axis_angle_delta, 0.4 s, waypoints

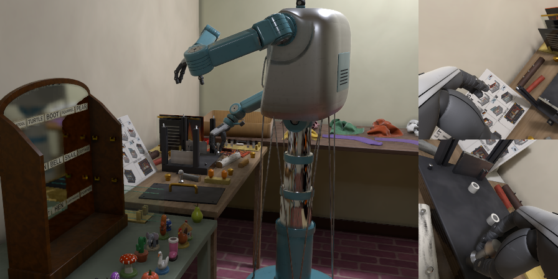R 489 -172 63, 1 6 -100, 73 68 5, 4, tips 15 33 124, 24 55 125, 6 48 121. L 449 153 439, 0 0 -100, -100 0 0, 96, tips 15 12 123, 23 -106 124, 6 -106 125. Base. Camera -632 1909 644, 48 -85 -22, -87 -49 0

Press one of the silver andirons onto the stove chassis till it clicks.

right position: -0.3 0.1 0.5; rotation: 0.91 0.39 -0.12 0.5; gripper: 0.0; thumb: 0.1 0.5 -0.1; index: -0.1 -0.3 -0.1; middle: 0.0 0.4 0.2
left position: 0.0 0.0 0.0
base: 0.0 0.0 0.0
